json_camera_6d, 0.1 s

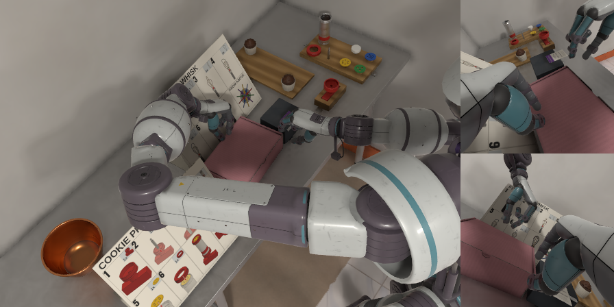R 194 -65 1543, -40 31 87, -73 -67 -10, 20, tips 21 30 153, 23 85 155, 9 55 92. L -18 -68 1557, 25 70 67, -62 65 -44, 1, tips 21 -43 153, 24 -74 155, 9 -54 93. Base. Camera 2159, -10 -58 -81
{"right": {"position": [0.194, -0.065, 1.543], "rotation": [-0.555, 0.672, -0.490, -0.732, -0.675, -0.096], "gripper": 0.020, "thumb": [0.021, 0.030, 0.153], "index": [0.023, 0.085, 0.155], "middle": [0.009, 0.055, 0.092]}, "left": {"position": [-0.018, -0.068, 1.557], "rotation": [0.746, 0.307, -0.591, -0.619, 0.648, -0.445], "gripper": 0.001, "thumb": [0.021, -0.043, 0.153], "index": [0.024, -0.074, 0.155], "middle": [0.009, -0.054, 0.093]}, "base": [0.000, 0.000, 0.000]}

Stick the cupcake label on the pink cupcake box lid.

{"right": {"position": [0.231, -0.094, 1.553], "rotation": [-0.589, 0.677, -0.442, -0.652, -0.721, -0.234], "gripper": 0.019, "thumb": [0.021, 0.030, 0.153], "index": [0.023, 0.086, 0.155], "middle": [0.009, 0.055, 0.093]}, "left": {"position": [-0.017, -0.068, 1.556], "rotation": [0.743, 0.302, -0.597, -0.620, 0.646, -0.445], "gripper": 0.000, "thumb": [0.022, -0.046, 0.152], "index": [0.024, -0.069, 0.154], "middle": [0.009, -0.054, 0.091]}, "base": [0.000, 0.000, 0.000]}
